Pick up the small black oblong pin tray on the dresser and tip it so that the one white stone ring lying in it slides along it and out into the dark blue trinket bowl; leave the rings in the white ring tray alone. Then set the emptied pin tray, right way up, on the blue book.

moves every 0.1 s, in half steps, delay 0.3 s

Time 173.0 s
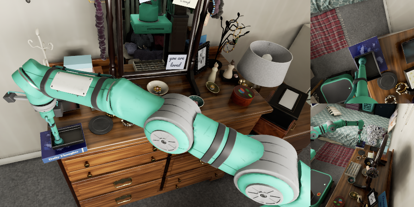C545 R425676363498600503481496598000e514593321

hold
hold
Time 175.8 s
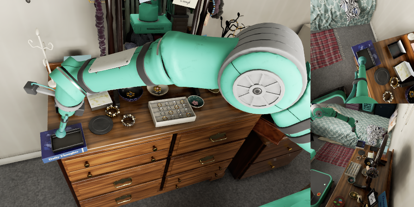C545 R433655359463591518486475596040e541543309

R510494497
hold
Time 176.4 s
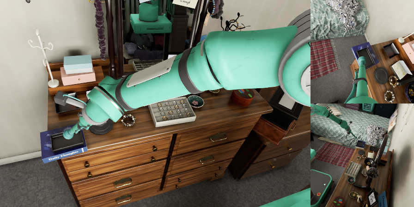C545 R440652356447581525491465593040e553535304

R503496501
hold
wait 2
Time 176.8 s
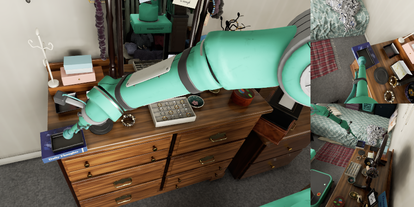C545 R440652356447581525491465593040e552535304

hold
hold
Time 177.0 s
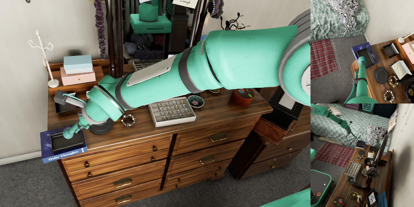C545 R440651356447581525491465593040e553535304

hold
hold
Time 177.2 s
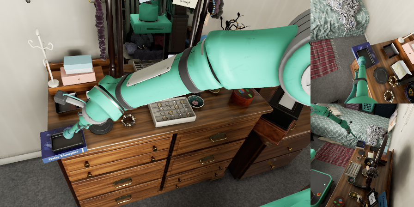C545 R440651356447581525491465593040e553535304

hold
hold
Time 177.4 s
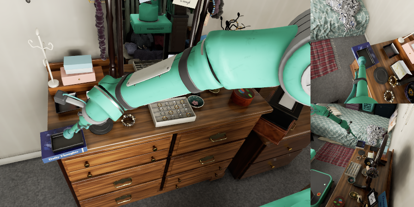C545 R440651356447581525491465593040e553535304

hold
hold
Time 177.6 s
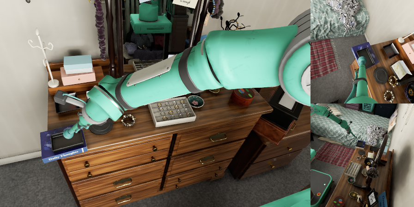C545 R440651356447581525491465593040e553535304

done
